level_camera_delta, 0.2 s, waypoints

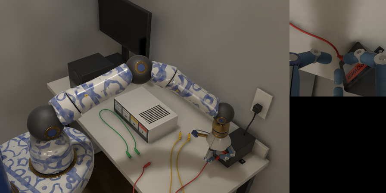R 324 941 847, 9 99 10, 73 -14 67, 25, tips 0 -20 133, 17 10 133, -19 13 132. Base. Camera 1000, 3 61 79, 100 -4 0

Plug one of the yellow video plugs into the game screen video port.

R490485490500501500498t500500500i501500500m502498500
